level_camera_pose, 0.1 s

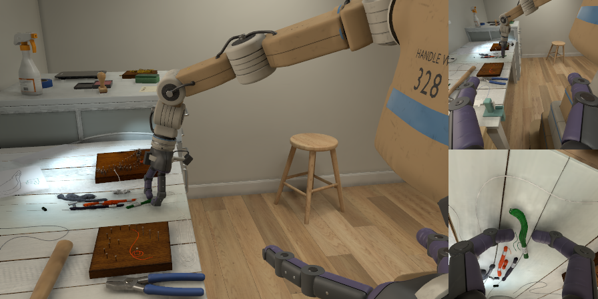R -189 460 926, -23 97 -11, 44 0 -90, 22, tips 0 -20 130, 0 19 130. L 116 199 309, -17 18 97, 98 -1 17, 126, tips 0 75 146, 0 -74 147. Camera 1210, 0 32 95, 100 0 0
R453615481477597489544500410022t500500500i500500500 L529550327483518597598499517126t500500500i500500500

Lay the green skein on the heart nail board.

R453615481477597489544500410021t500502500i500498500
